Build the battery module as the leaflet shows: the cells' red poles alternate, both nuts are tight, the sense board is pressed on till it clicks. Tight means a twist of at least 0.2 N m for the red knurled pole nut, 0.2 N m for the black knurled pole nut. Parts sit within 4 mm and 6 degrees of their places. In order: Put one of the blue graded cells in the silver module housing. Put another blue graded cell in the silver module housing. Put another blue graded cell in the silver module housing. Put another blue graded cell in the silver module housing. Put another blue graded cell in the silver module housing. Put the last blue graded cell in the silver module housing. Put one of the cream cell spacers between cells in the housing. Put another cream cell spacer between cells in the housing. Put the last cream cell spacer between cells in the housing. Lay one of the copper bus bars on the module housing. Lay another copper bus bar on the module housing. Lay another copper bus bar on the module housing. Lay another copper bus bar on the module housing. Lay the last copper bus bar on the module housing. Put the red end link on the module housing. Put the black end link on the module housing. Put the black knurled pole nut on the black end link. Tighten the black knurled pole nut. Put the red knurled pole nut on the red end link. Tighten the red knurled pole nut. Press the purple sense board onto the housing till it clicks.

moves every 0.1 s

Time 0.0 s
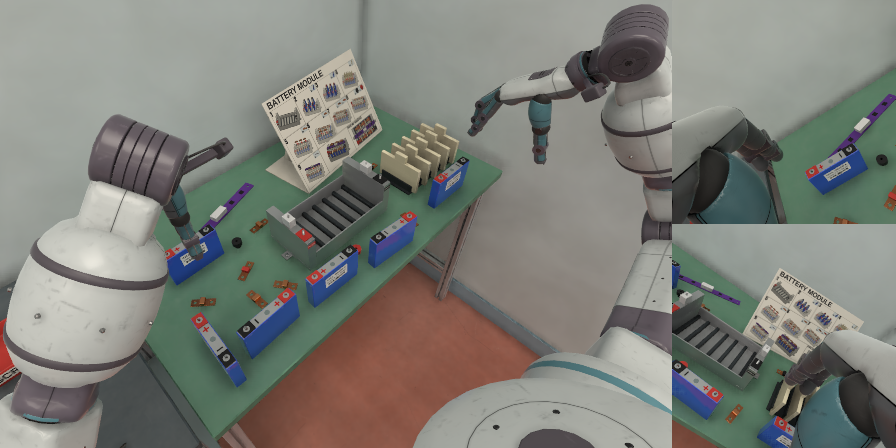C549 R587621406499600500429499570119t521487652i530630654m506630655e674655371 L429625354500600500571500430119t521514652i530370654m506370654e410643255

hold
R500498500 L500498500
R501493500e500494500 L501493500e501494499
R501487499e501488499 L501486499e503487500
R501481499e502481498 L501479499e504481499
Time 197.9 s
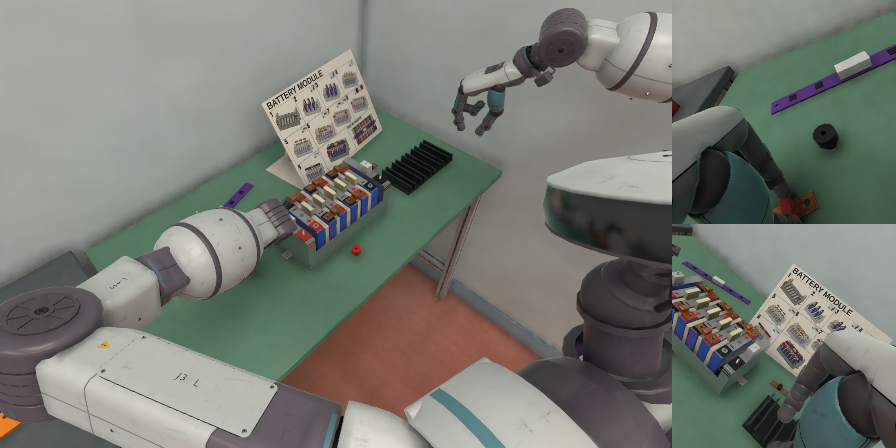C549 R581637444500600500414500551011t522536653i523580655m509554593e708595388 L437708391499600500598500479006t522460654i523422656m508445593e416607292

Lt500499500i501505499
L501501500t500494498i501509497m500500499
L501496500t501489496i502514495m500501496e500494500
L500488500t501485495i502516495
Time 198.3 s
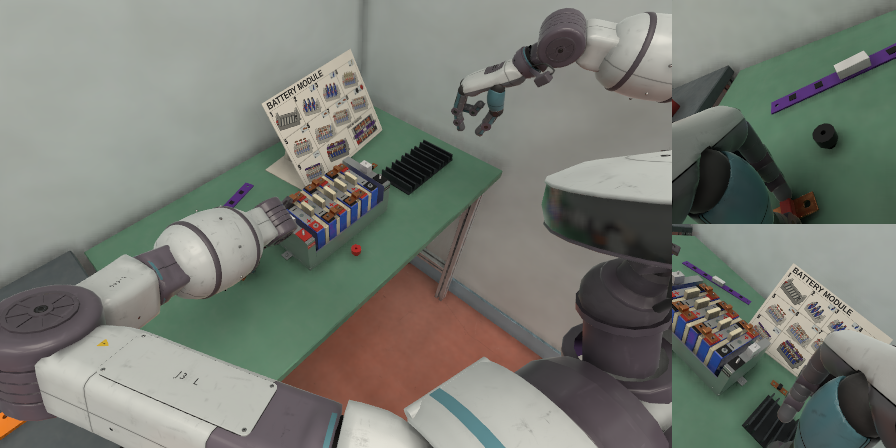C549 R581637444500600500414500551011t522536653i523580655m509554593e708595388 L438708391500600499598500479004t521460653i524425655m508446590e416606292

L500481500i502514495m500500496
L500481500m500500496
R500500500 L500489500t502486496m500500496
L500496500m500500496
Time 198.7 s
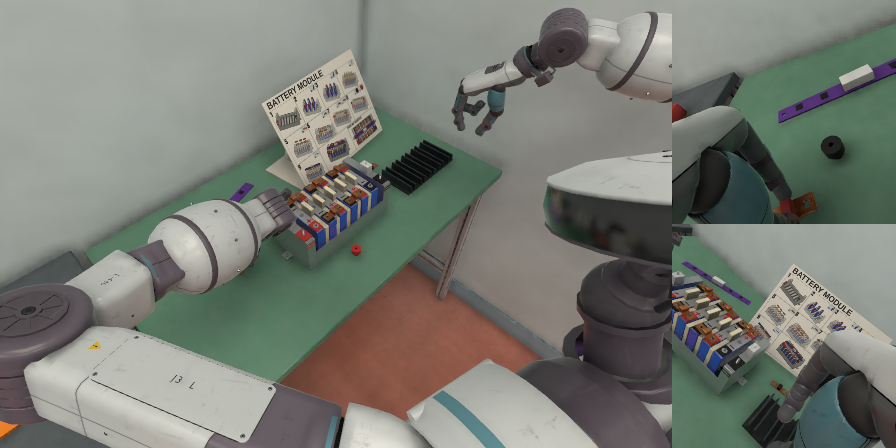C549 R581637444500600500414500551011t522536653i523580655m509554593e708595388 L438702391500600499598500479004t521459653i524425655m508446586e416603291

hold
Lm500500496
L500498500
L500489500m500500496
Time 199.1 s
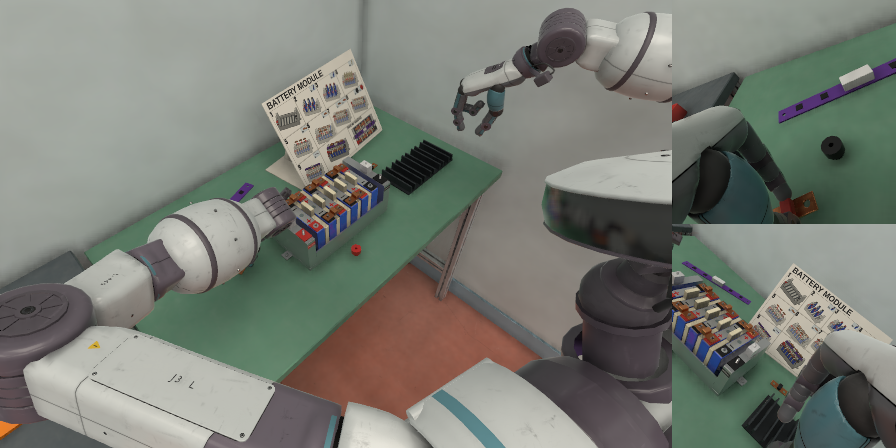C549 R581637445500600500414500551011t522536653i523580655m509554593e708595388 L438701391500600499598500479004t521459653i524425655m508446581e416603291

L502477500500501500500e499487495
L506463501500502500500m500499498e500479495
L511455502500503500500e500477494
L518453504500505500500e502478498
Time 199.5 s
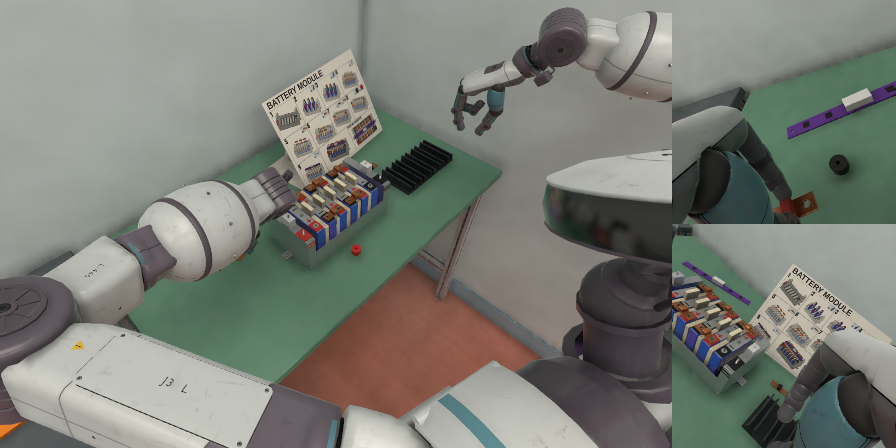C549 R581637445500600500414500551011t522536653i523580655m509554593e708594388 L441685392500600500597500475004t521459653i524425655m509445579e416596288

L526456506499508499500e502479500
L533460508499511499500e505482507
L539467508499512499500e506482509
L543472511500513499500e508483514
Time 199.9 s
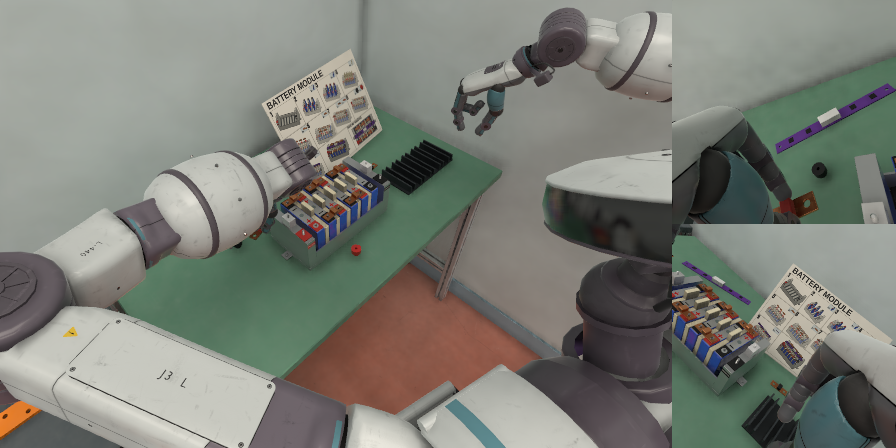C549 R581637445500600500414500551011t522536653i523580655m509554593e708594388 L455670395501600499592499461004t521459653i524425655m509445579e418588290

L547479510500515499500e509487517
L549484511500516499500e509489518
L548487511500515499500
L542505509499513499500
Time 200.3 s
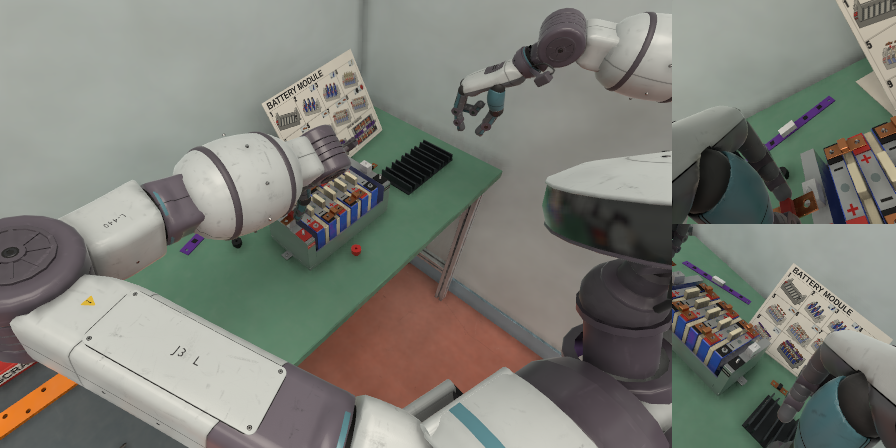C549 R581637444500600500414500551011t522536653i523580655m509554593e708595388 L475664400501600499581498442004t521459653i524425655m509445579e421583298

L534518508500511499500
L519525505e504511514
L507522502500502499500e502508508
L500512500
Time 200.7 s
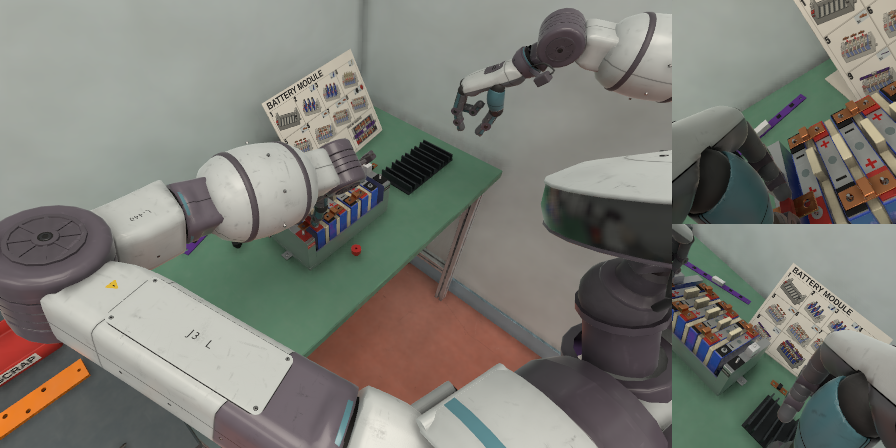C549 R581637445500600500414500551011t522536653i523580655m509554593e708595388 L482673401502600498577497436004t521459653i524425655m509445579e424587305

hold
L500501499
hold
hold
hold
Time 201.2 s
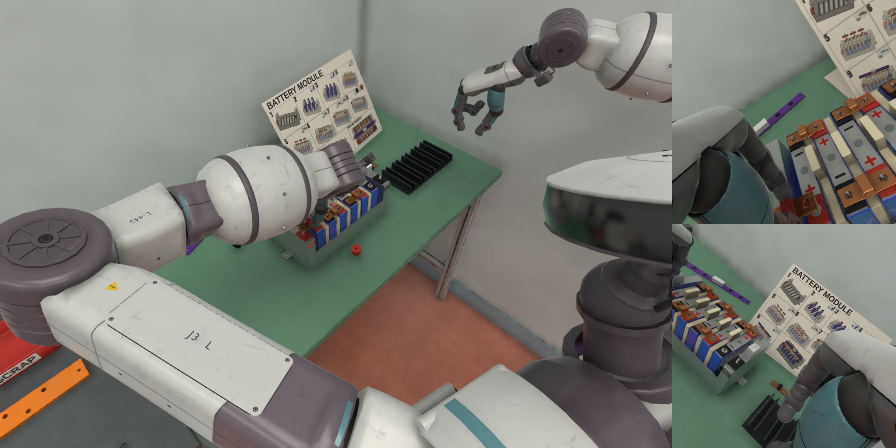C549 R581637445500600500414500551011t522536653i523580655m509554593e708595388 L482673401502600498577497436004t521459653i524425655m509445579e424588305

L499504501
L499508501t503485496i502514496
L499511501
L500510501
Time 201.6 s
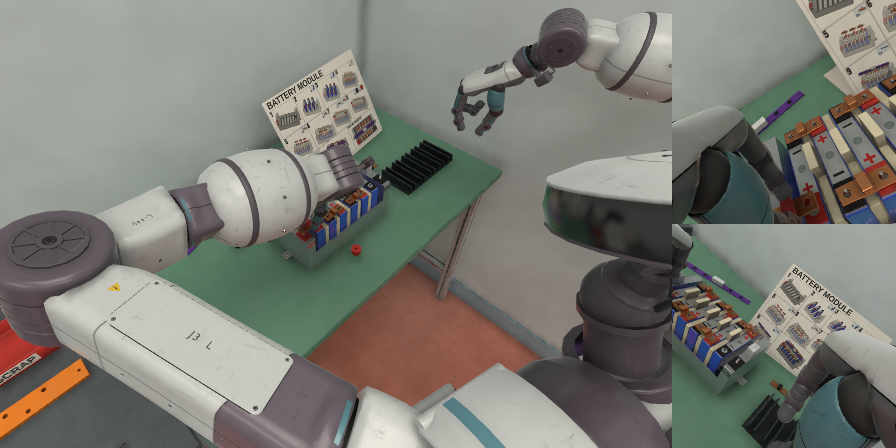C549 R581637444500600500414500551011t522536653i523580655m509554593e708595388 L482676401502600498577497436004t522459653i524424655m509445579e423589305

L500510500
L500509500
hold
L500502500
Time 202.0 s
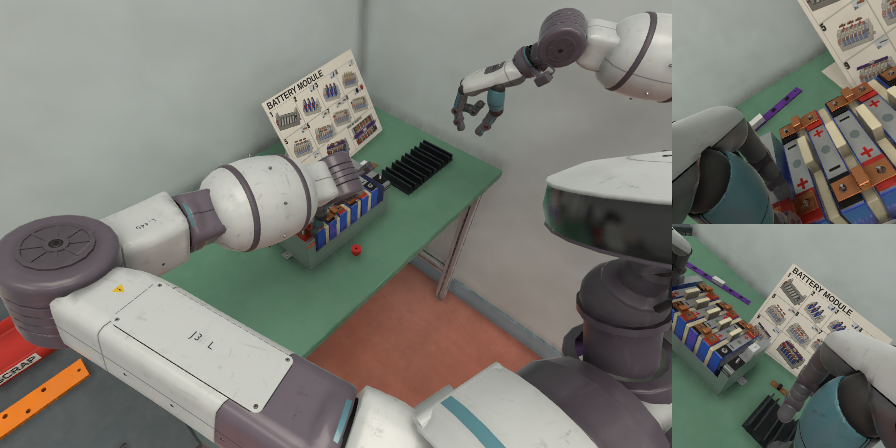C549 R581637444500600500414500551011t522536653i523580655m509554593e708595388 L482679402502600498577497436004t522459653i524424655m509445579e423591306

hold
L500501500
Lt502489497i502511497
Lt500496499i500504499
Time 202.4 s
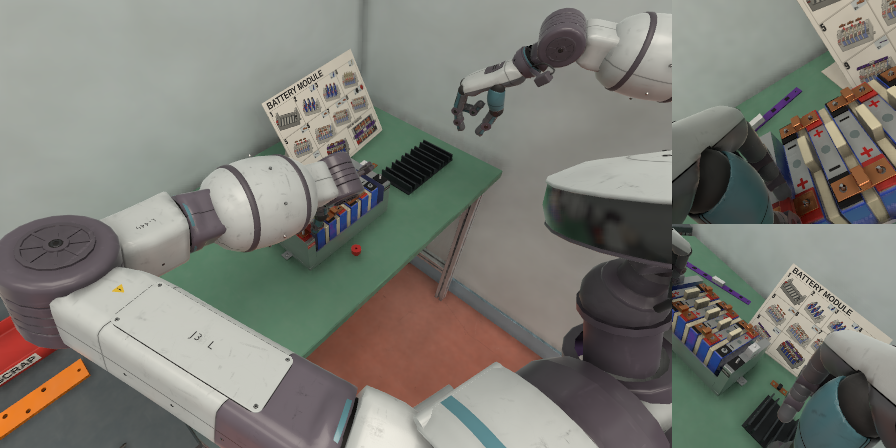C549 R581637444500600500414500551011t522536653i523580655m509554593e708595388 L482679401502600498577497436004t522459653i524424655m509445579e423591306

L499500501t500501500i500499500
hold
Li500499500
Lt501500500i500499500
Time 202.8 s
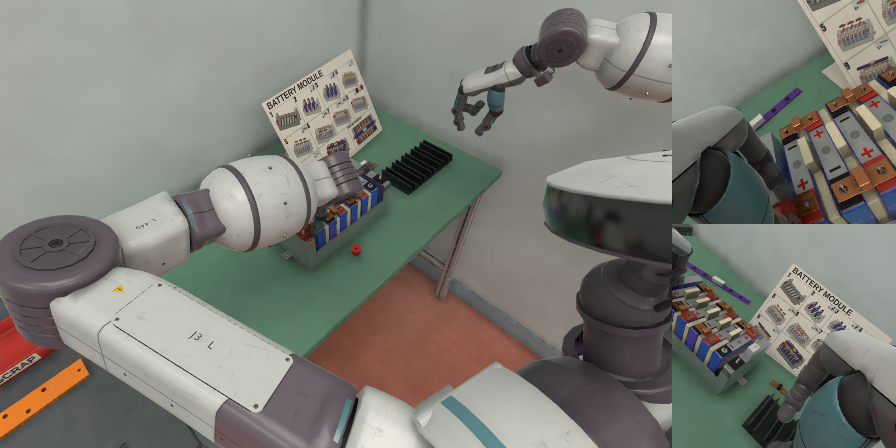C549 R581637445500600500414500551011t522536653i523580655m509554593e708595388 L482679402502600498577497436007t522461653i524423655m509445579e423591306

Lt500502500i499497500
Lt500503500
hold
Lm500500502
Lm500503505
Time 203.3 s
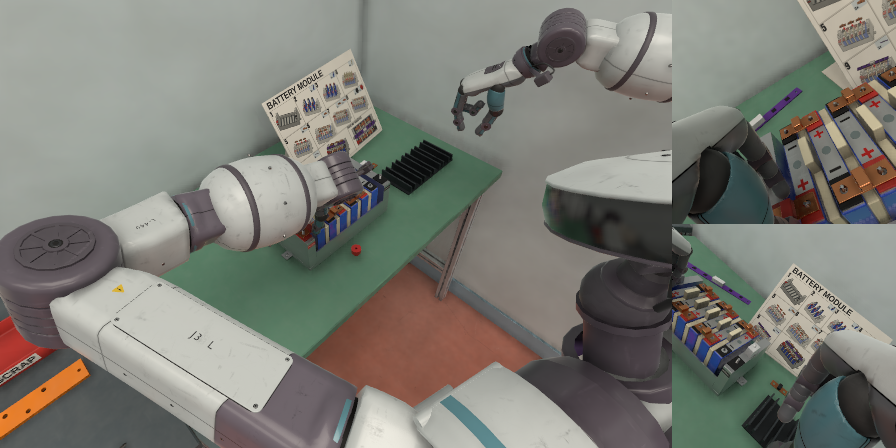C549 R581637445500600500414500551011t522536653i523580655m509554593e708595388 L481679402502600498577497436012t522464653i523420655m509445579e423591306

Lm500501508
Lm500500505
Lm500500503
Lm500500503
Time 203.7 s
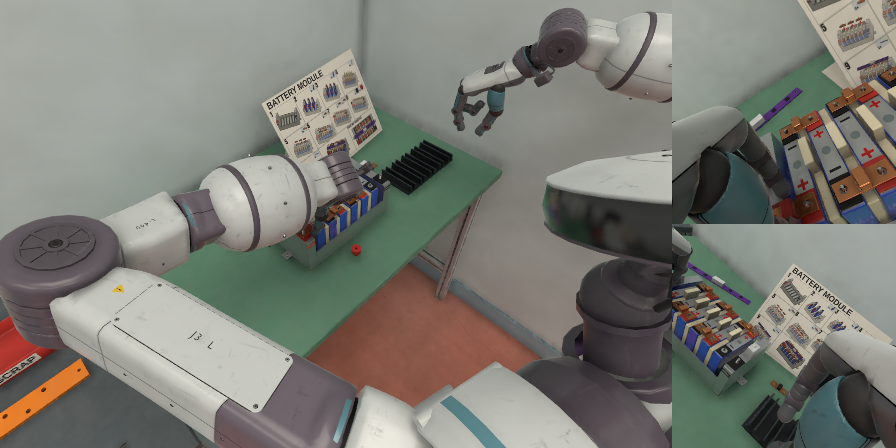C549 R581637445500600500414500551011t522536653i523580655m509554593e708595388 L481679402502600498577497436011t522464653i523419655m509446586e423591306

hold
R499501501 L500498500m500500503
R494506506500501500500 L500490500m500500503
R487512512 L499478499m500500503e500487496
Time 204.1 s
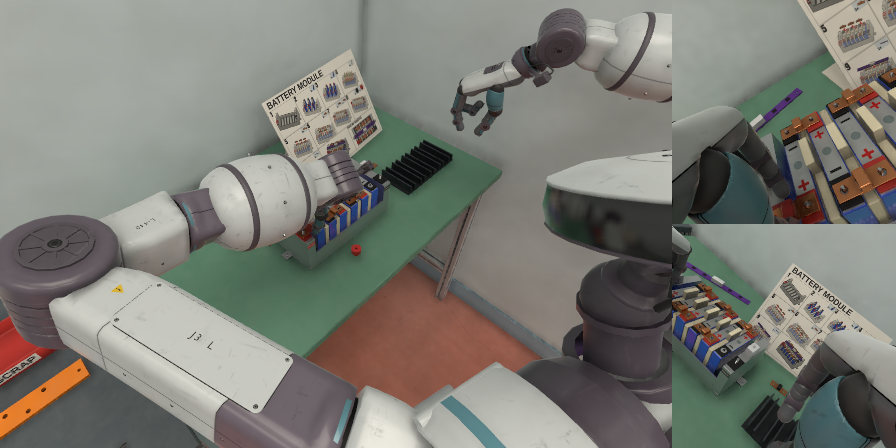C549 R580638445500600500414500551011t522536653i523580655m509554593e707594388 L482678402502600498577497436011t522464653i523419655m509447590e423591305

R478520520500502500500 L494466495m500499503e499479488
R471526526500504500500 L488458489e494476476
R467530528500504500500 L480459481
R466530529501504500500e466493526 L473464474500500501500
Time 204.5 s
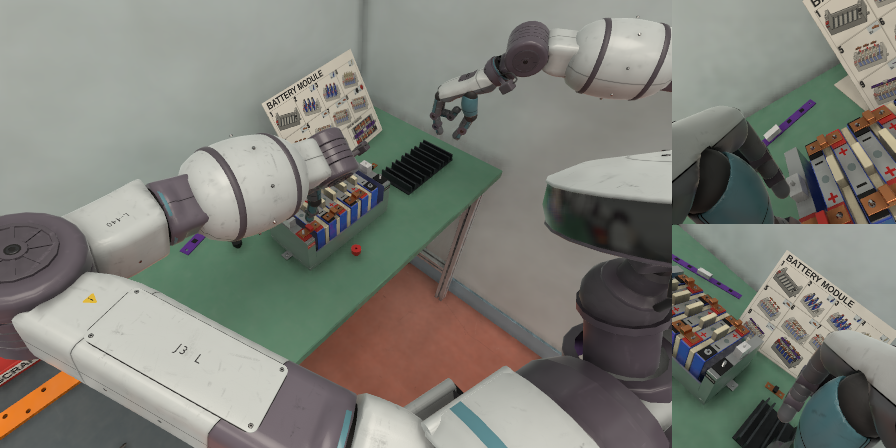C549 R569647455500600499416501555011t522536653i523580655m509554593e697592398 L477662397502600499577498436011t522464653i523419655m509446593e421582296

R467530530501504500500e465495525 L469468470
R467530530501504500500e462497525 L468469469
R467532530501504500500e461500524 L468472468500500500500
R467530531501504501500e461501522 L468472469
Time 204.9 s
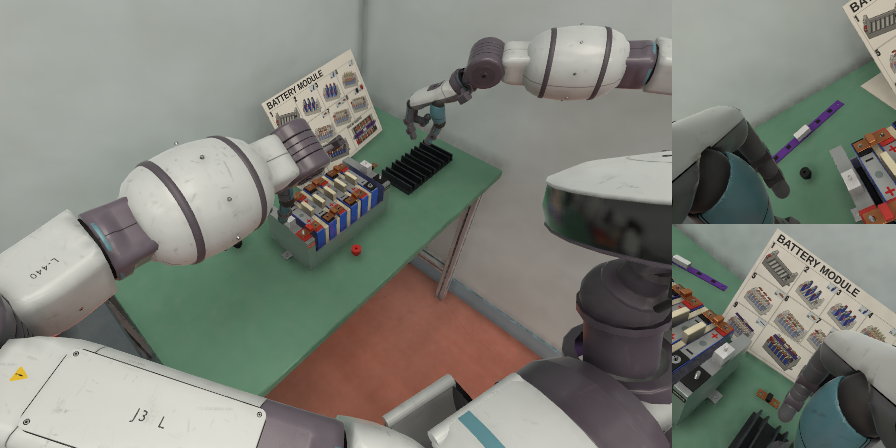C549 R556660468501600499420501559011t522536653i523580655m509554593e681590408 L464649385501600499577499436011t522464653i523419655m509446593e416580275

R467530530501504501500 L468473469500500500500
R467530530502504500500 L470474471500500501500
R466530531502504500500 L476479477e497501463
R467531531501504500500 L484486484500500500500e499500474
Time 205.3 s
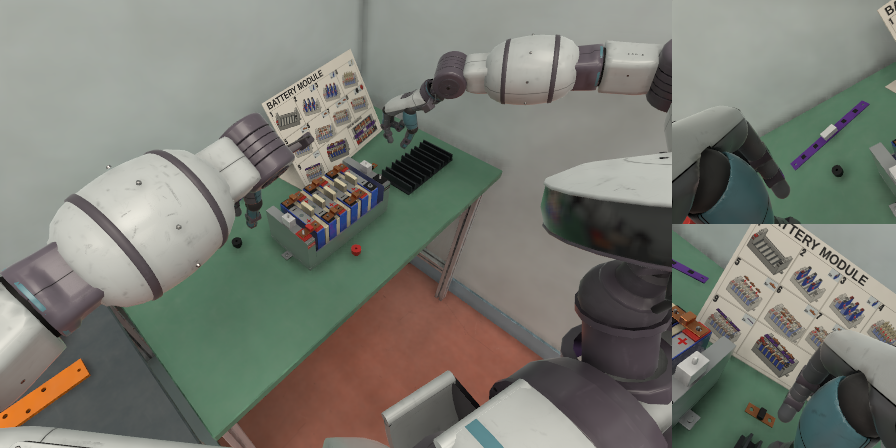C549 R542672480501600499423501564011t522536653i523580655m509554593e663593417 L452639373500600500577500436011t522464653i523419655m509446593e413581256

R468532531501504501500 L492493492
R469535529501504501500 L497498498
R474537525502503501500e461517511
R481540518502503500500e467516508
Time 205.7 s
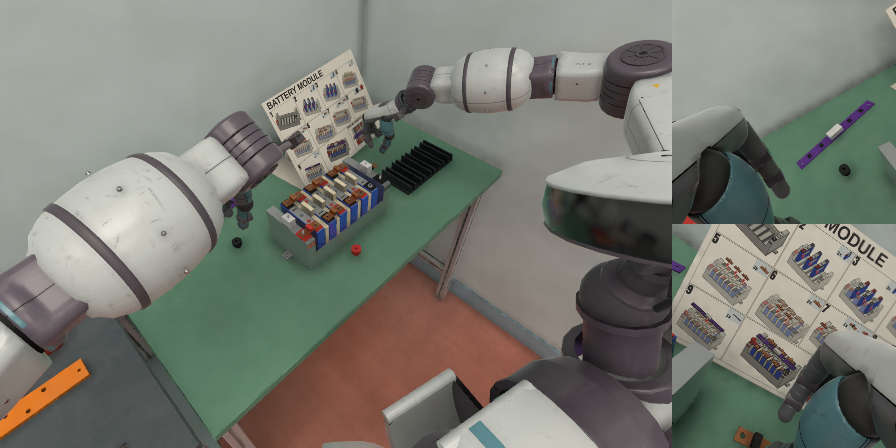C549 R529686492500600499426501567011t522536653i523580655m509554593e645599423 L450637371500600500577500436011t522464653i523419655m509446593e413581252

R489535510
R495526504
R500514502
hold
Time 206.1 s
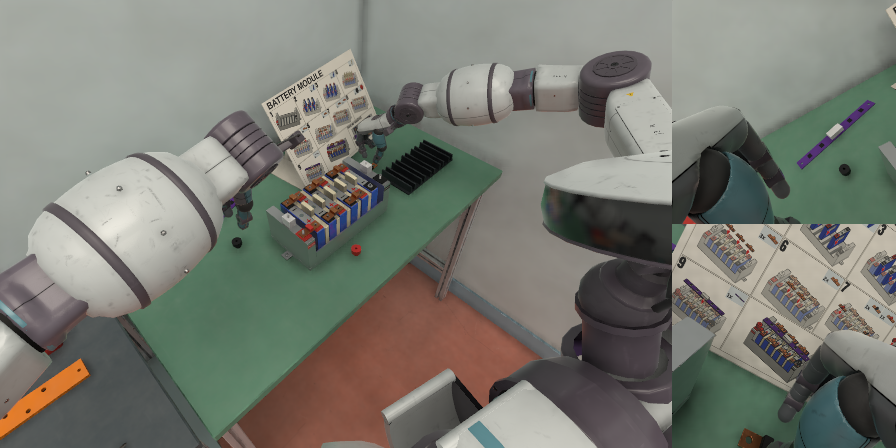C549 R526698495500600500427501569011t522536653i523580655m509554593e639605424 L450637371500600500577500436011t522464653i523419655m509446593e413581252

R500500500
hold
hold
hold
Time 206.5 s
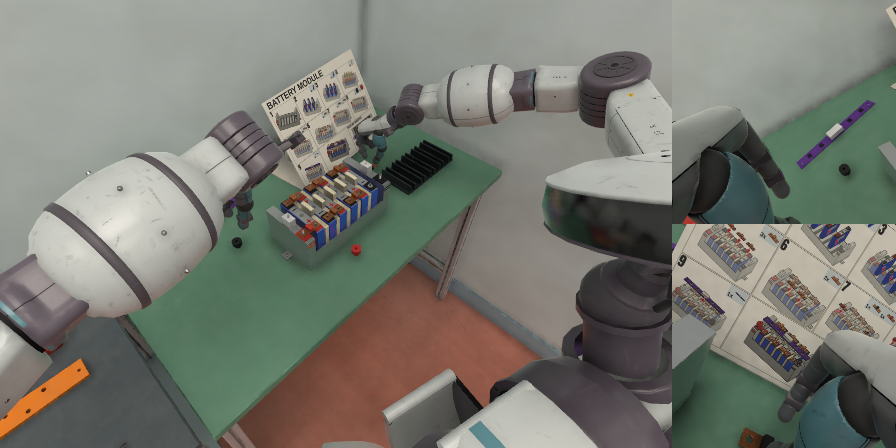C549 R526698495500600500427500569011t522536653i523580655m509554593e639605424 L450637371500600500577500436011t522464653i523419655m509446593e413581252

R501511500t500496500i500503500
R502521500
R501524500e497510500
R500518500i499501500e497506500
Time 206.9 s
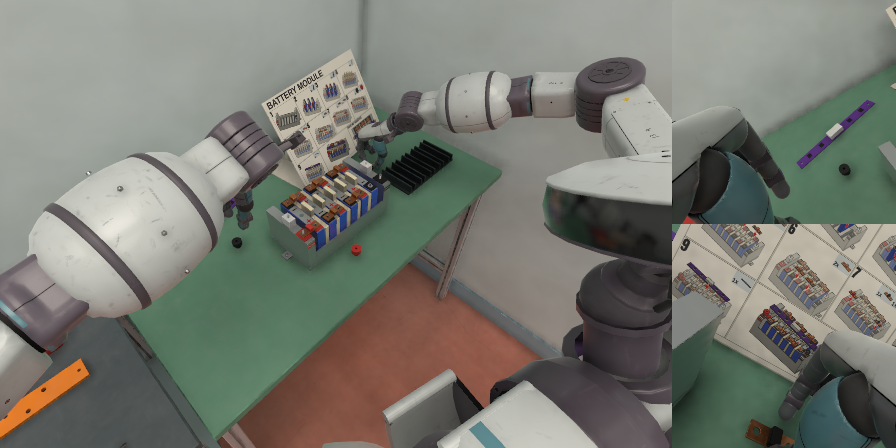C549 R527704495500600500427500569016t521533653i523583655m509554593e638608424 L450637371500600500577500436011t522464653i523419655m509446593e413581252

R500510500e498503500
hold
R501503500i500501500
Ri500501500
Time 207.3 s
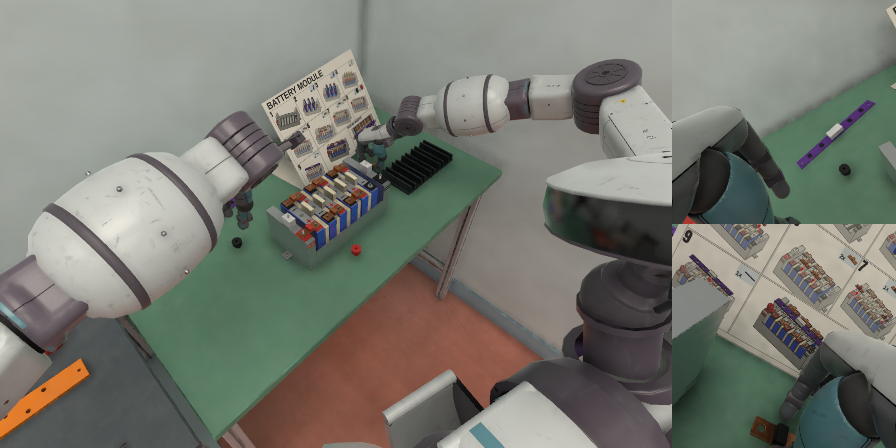C549 R526706495500600501427499569016t521532653i523583655m509554593e638609424 L450637371500600500577500436011t522464653i523419655m509446593e413581252

Rt500501500i500499500
R501502500t500504500i500496500
R501501500
R501501500t500503500i501495500
Rt500503500i501495500
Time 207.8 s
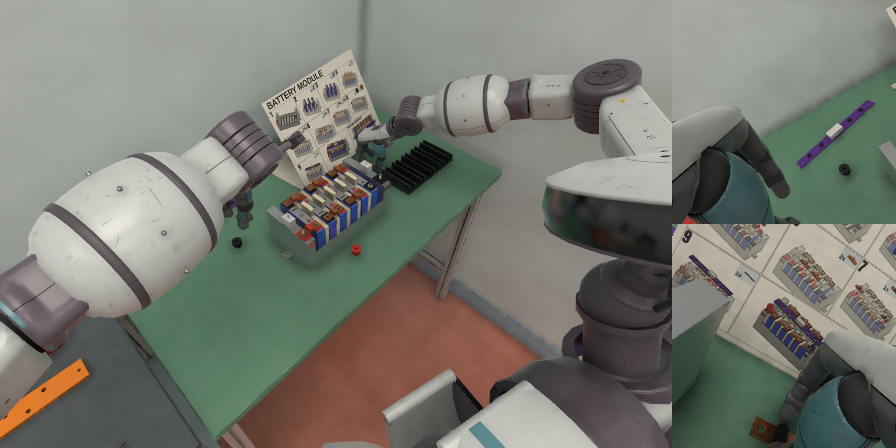C549 R526706495500600501427499569011t522536653i523580655m509554593e638609424 L450637371500600500577500436011t522464653i523419655m509446593e413581252

Ri501495500
Rt500503500i501494500
Rt500503501i501494500
Rt500499500i500498499
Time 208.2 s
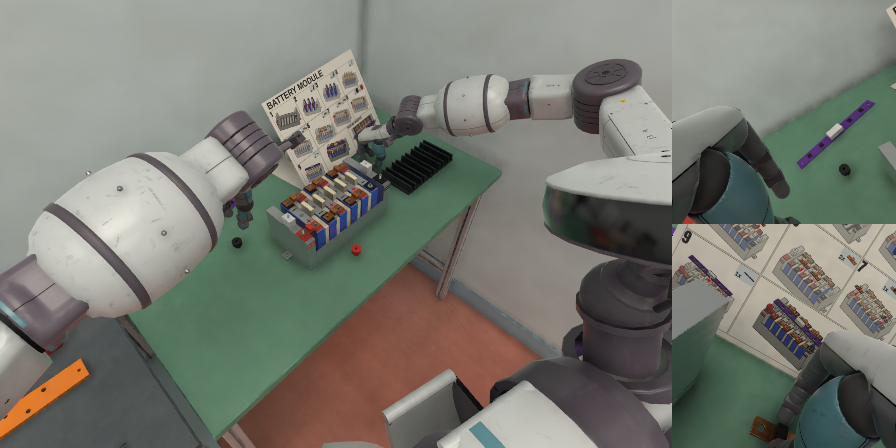C549 R526706495500600501427499569006t522538653i524576656m509554593e638609424 L450637371500600500577500436011t522464653i523419655m509446593e413581252

Rt500504499i501494498m500500499
Rt500509497i501489497m500500496
Rt501514496i502486496 L500500500
R501501500m500500496
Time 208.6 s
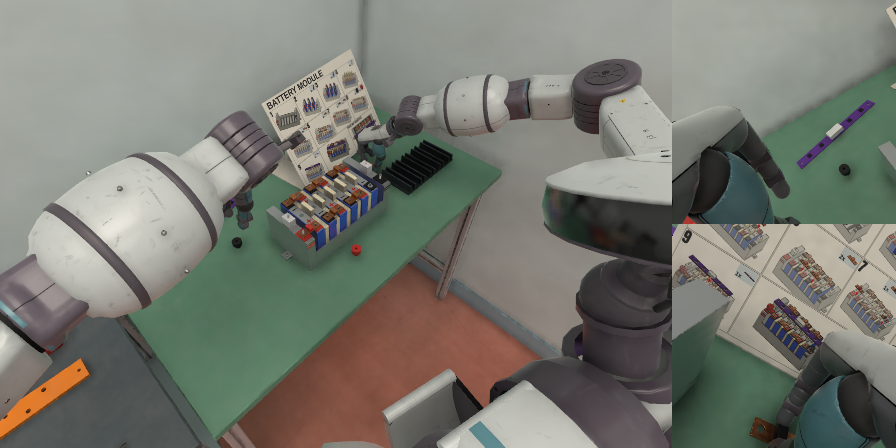C549 R526706495500600500427499569005t521539653i524574655m509554590e638609424 L450637371500600500577500436011t522464653i523419655m509446593e413581252

R501496500t502514496i503486495m500500496
R501489500m500500496
R500483501m500500496
R500482500
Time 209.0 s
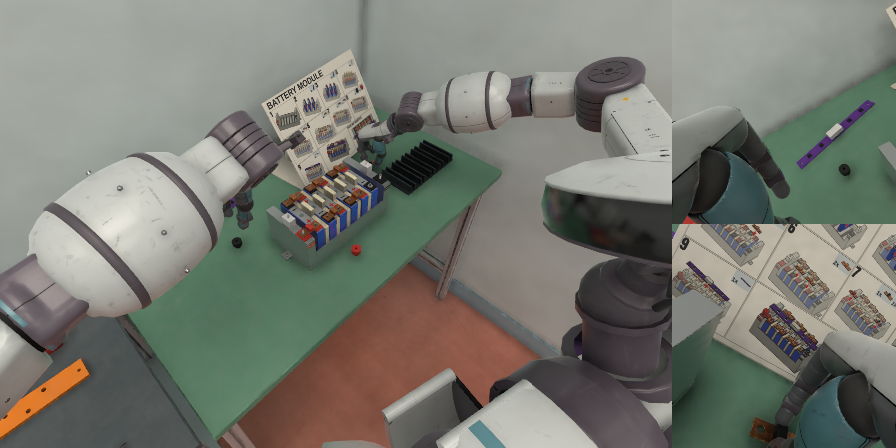C549 R527702495500600500427500569004t521539653i525574655m509554585e639607424 L450637371500600500577500436011t522464653i523419655m509446593e413581252

R500488499i501486496m500500496
hold
Rm500500497
Rm500501497
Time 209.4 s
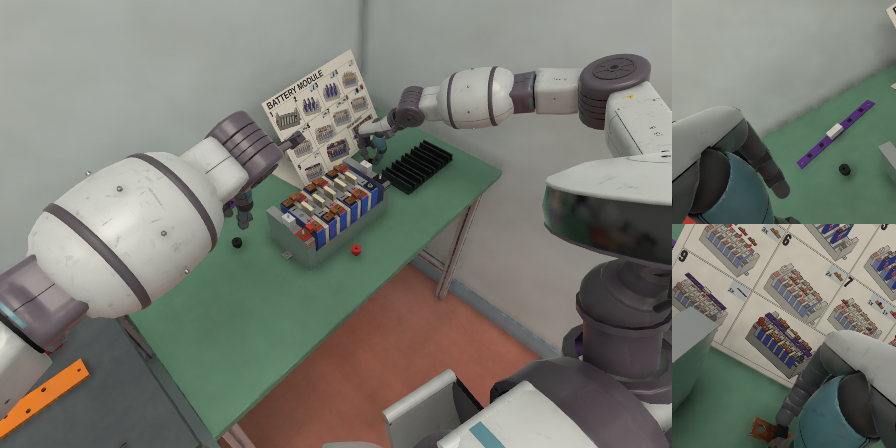C549 R527699495500600500427500569005t521539653i524574655m509554581e639606424 L450637371500600500577500436011t522464653i523419655m509446593e413581252

R500499500
R500490500e500493500
R500478499e503486499
R499464495e507481498
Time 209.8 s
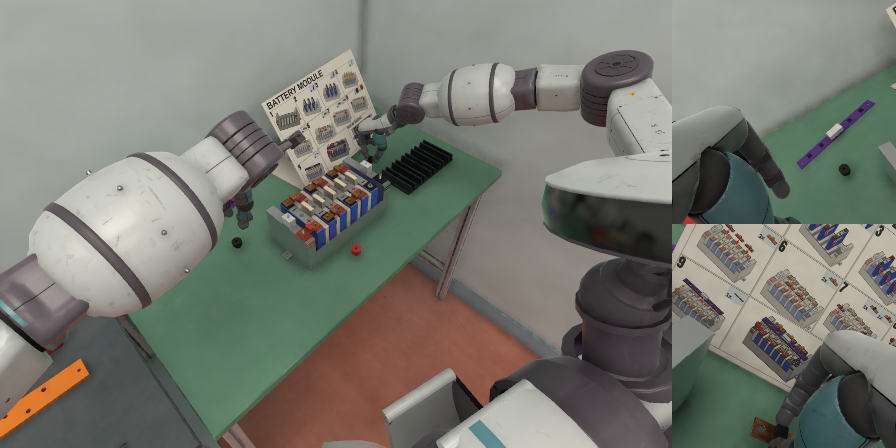C549 R527695495500600500427500569005t521539653i524574655m509555578e640603424 L450637371500600500577500436011t522464653i523419655m509446593e413581252

R499455489500501500500e513478496
R499451481500502500500e515474495
R500454473499503500500e516474494
R499459465499503500500e516476494
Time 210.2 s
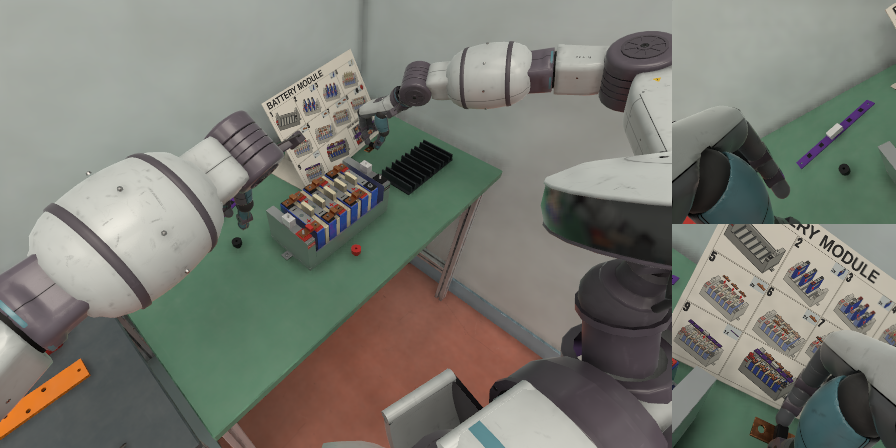C549 R526677487500600500429499571005t521539653i524574655m509555578e646593422 L450637371500600500577500436011t522464653i523419655m509446593e413581252

R499464459499503500500e515477493
R499475453499504500500e514480493
R498479450500505500500
R498484447500505500500
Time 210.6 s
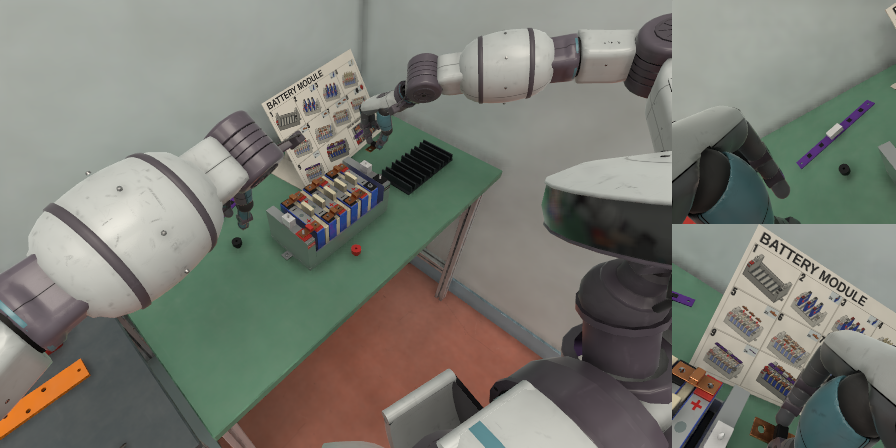C549 R526664469499600501434498575005t521539653i524574655m509555578e653585419 L450637371500600500577500436011t522464653i523419655m509446593e413581252

R498486447499504500500
R499499453499504499500e503494498
R499516460499503499500e497501501
R499525474499502499500e495507503
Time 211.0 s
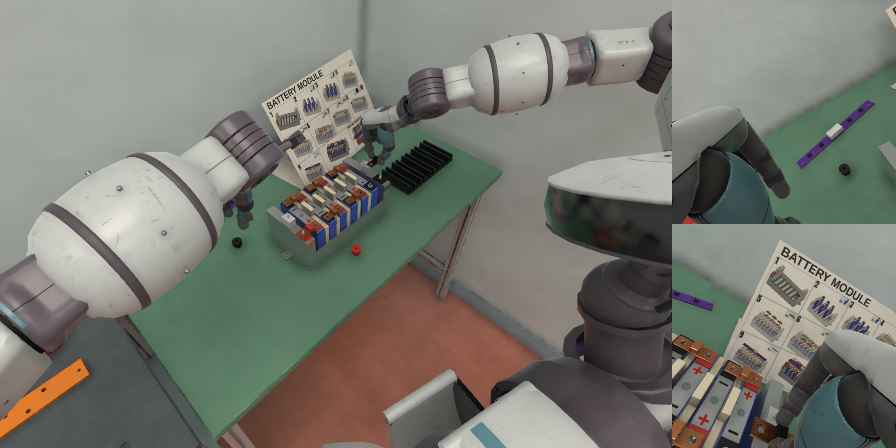C549 R525663449499600501438498578005t521539653i524574655m509555578e655583418 L450636371500600500577500436011t522464653i523419655m509446593e413581252

R500526489e497509503
R500515498
R500507499
hold
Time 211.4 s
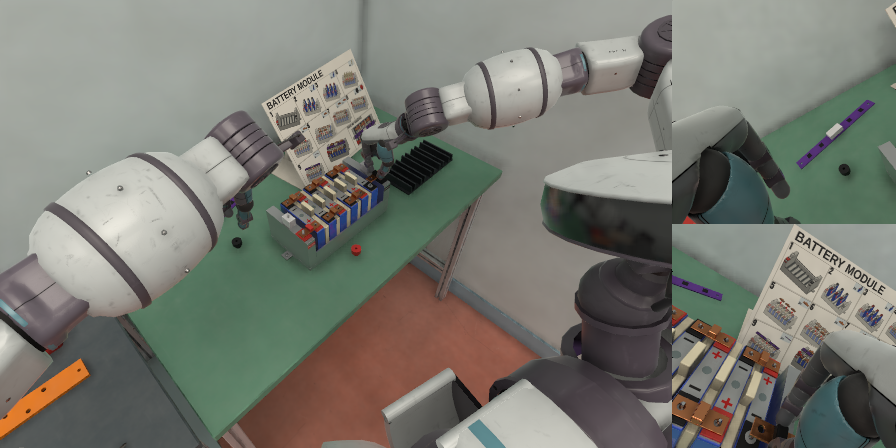C549 R525671446499600500439499579005t521539653i524574655m509555578e654586419 L450637371500600500577500436011t522464653i523419655m509446593e413581252

hold
R500504500500499501500
R500509500
R501512500500499500500
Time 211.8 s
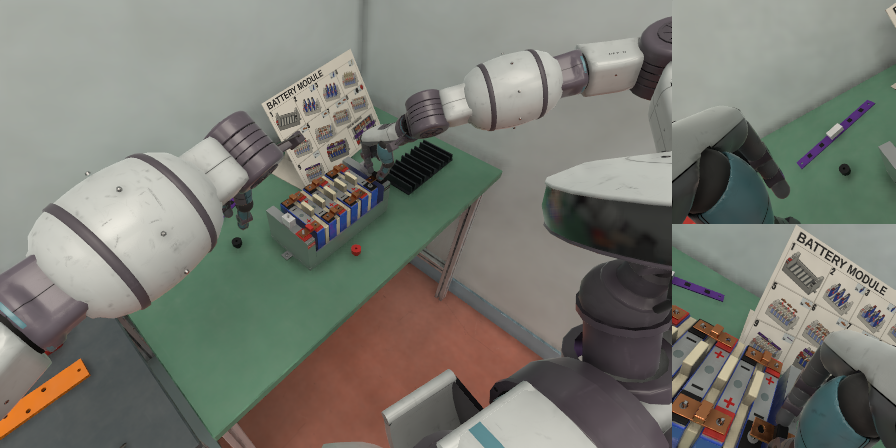C549 R525672446498600500438499578005t521539653i524574655m509555578e654587419 L450637371500600500577500436011t522464653i523419655m509446593e413581252

R500511500
R500509500
R500508500
R500505500
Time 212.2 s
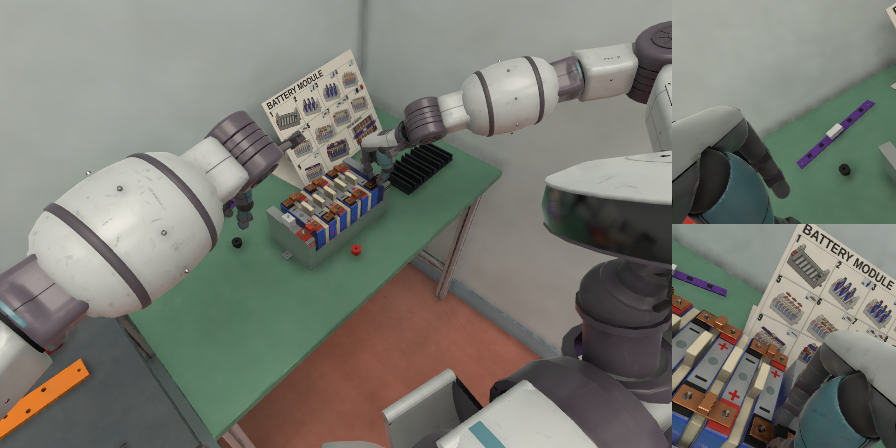C549 R525676446499600501438499578005t521539653i524574655m509555578e653589419 L450637371500600500577500436011t522464653i523419655m509446593e413581252

hold
R500501500
hold
Rt502511498i501490497
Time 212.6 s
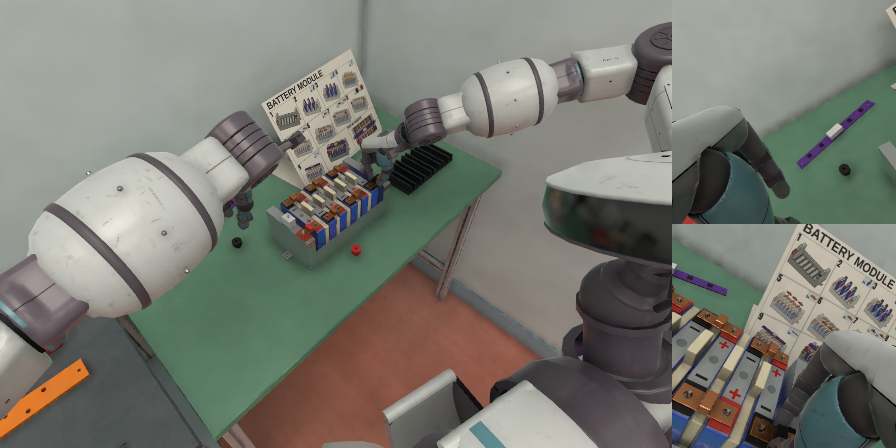C549 R525677446499600501438499578005t521539653i524574655m509555578e653590419 L450637371500600500577500436011t522464653i523419655m509446593e413581252

R500500501t501504499i501496499
R499500501t500500499i500501500
R499500501t500500499
Rt500499500i500501500
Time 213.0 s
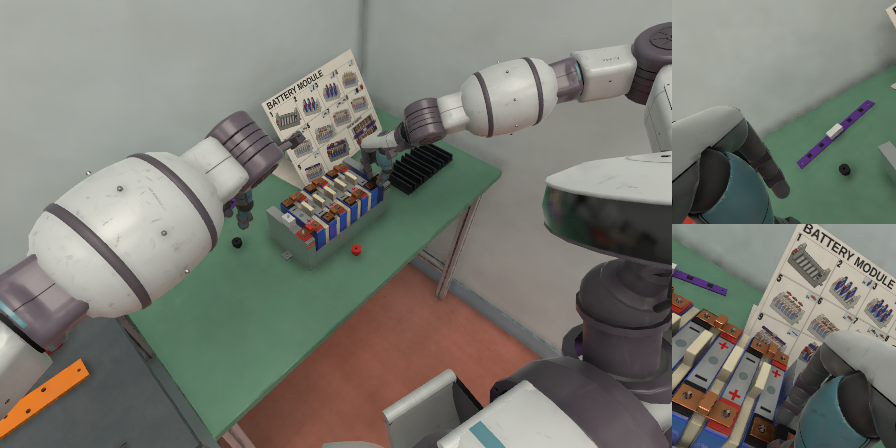C549 R525677446499600501438499578008t521538653i524576655m509555578e653590419 L450637371500600500577500436011t522464653i523419655m509446593e413581252

hold
Rt500497500i499503500
hold
Rm500500501
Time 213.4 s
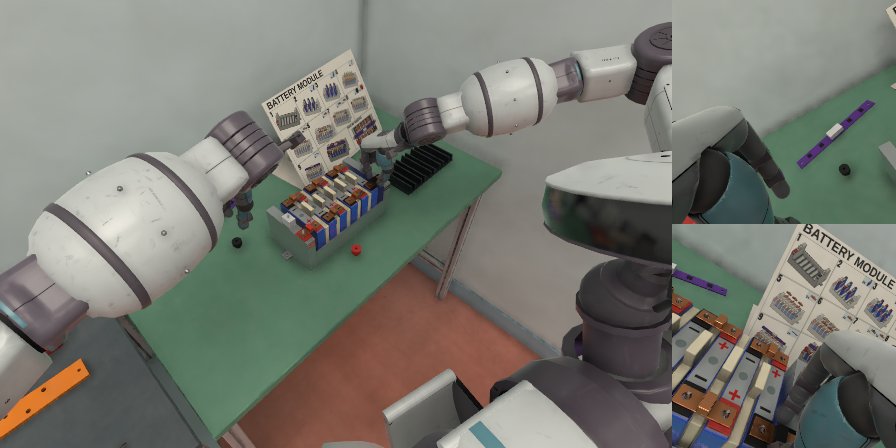C549 R525677446499600501438499578011t521535653i523578655m509555578e653590419 L450637371500600500577500436011t522464653i523419655m509446593e413581252

Rt500500501i500502499m500500502
Rt500501500m500499509
R500498500t500502500i500501500m500499506
R500489500m500497506e502491498
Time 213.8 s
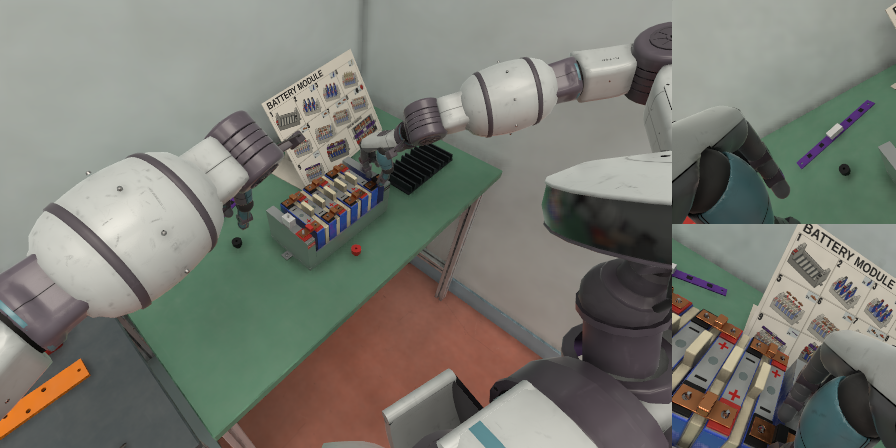C549 R525676446499600500438499578011t521536653i523580655m509554585e653589419 L450637371500600500577500436011t522464653i523419655m509446593e413581252

R500479501m500498505e502487497
R500476500e502488497
R500479500e504489497
R500488500m500501502
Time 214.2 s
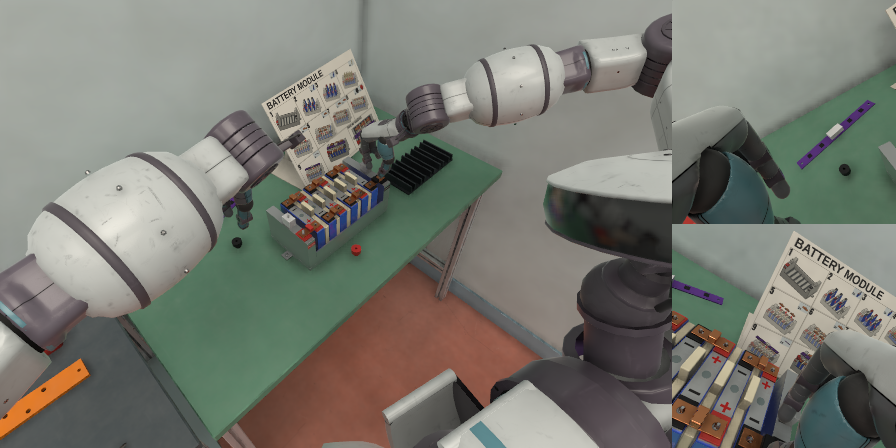C549 R525668446498600501438498578009t521536653i523580655m509552590e654584418 L450637371500600500577500436011t522464653i523419655m509446593e413581252

hold
hold
Rm499501502
hold
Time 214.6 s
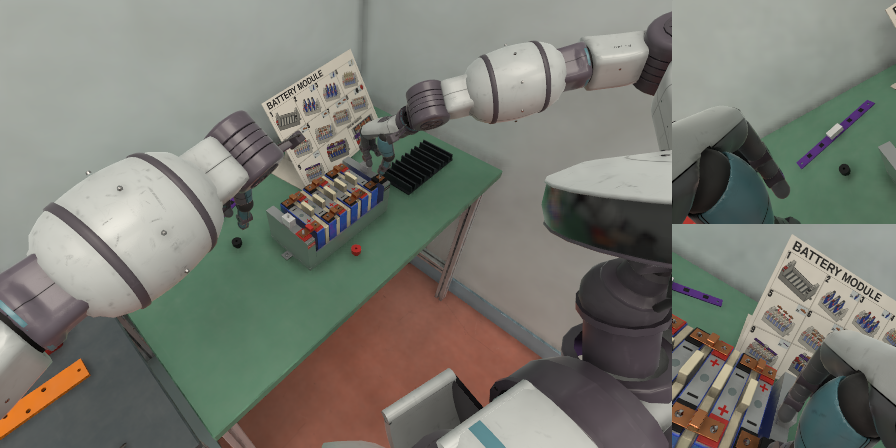C549 R525667446499600500438499578010t521536653i523580655m508553592e654584418 L450637371500600500577500436011t522464653i523419655m509446593e413581252

Rt500495502i500507502m499501506
Rt500480503i499523502m499505524
Rt500467502i506533502m498531550
Rt500459497i507535498m499558551
